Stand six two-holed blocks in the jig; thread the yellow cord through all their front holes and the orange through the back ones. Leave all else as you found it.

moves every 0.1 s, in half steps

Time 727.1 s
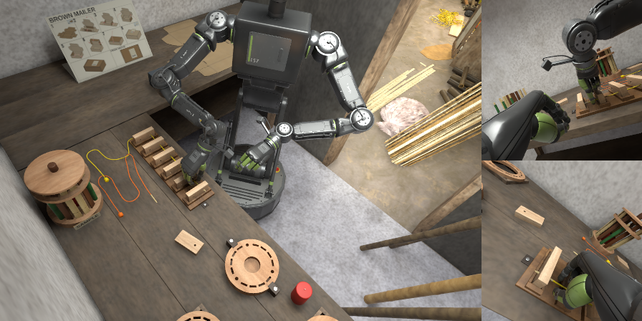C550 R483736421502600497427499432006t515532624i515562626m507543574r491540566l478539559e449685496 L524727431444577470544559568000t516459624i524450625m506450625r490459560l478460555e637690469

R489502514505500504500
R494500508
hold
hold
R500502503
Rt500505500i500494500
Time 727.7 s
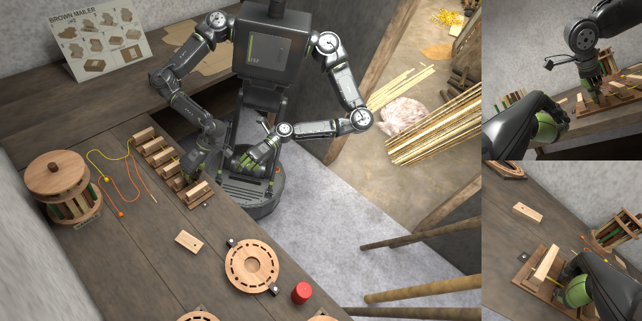C550 R482736422500600499427500432005t515532624i515561626m507543574r491540566l478539559e448684496 L524728431444577470544559568000t516459624i524450625m506450625r490459560l478460555e637690469

R499504502
R497504500t500505500i501493500
Rt500505500i501493500
R499502502t500505500
Rt500505500i501493498
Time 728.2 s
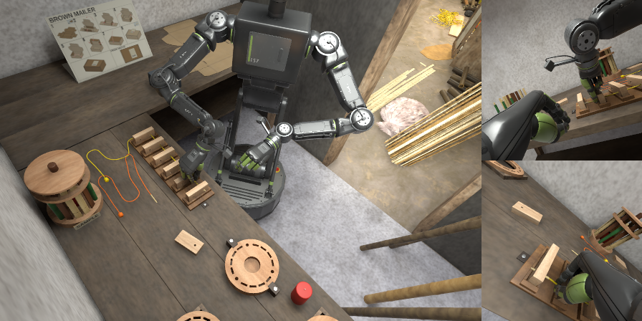C550 R482737422500600499427500432000t515538625i516553626m507543574r491540566l478539559e448684497 L524727431444577470544559568000t516459624i524450625m506450625r490459560l478460555e637690469

Rt500506499i501494498
R504500498498500499500t500506499i500497499
R509500492497500498500t500505499i501496499
R513500490495500496500m500500499r499500499l500500499
R513500490
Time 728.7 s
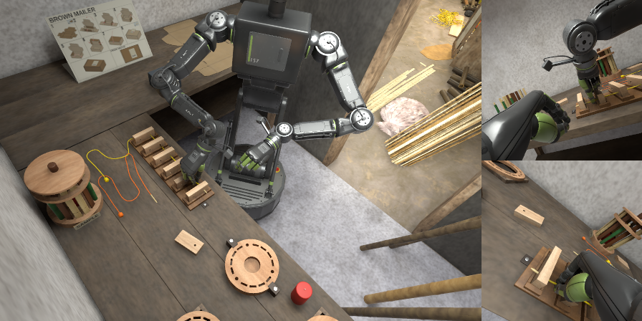C550 R484736420502600497427500432000t515539625i517553626m507543573r490540565l478539559e449685496 L524728431444577470544559568000t516459624i524450625m506450625r490459560l478460555e637690469

R513500490497500498500
R514500488495500496500
R513502490495500496500m500500499
R512502491
R508500496
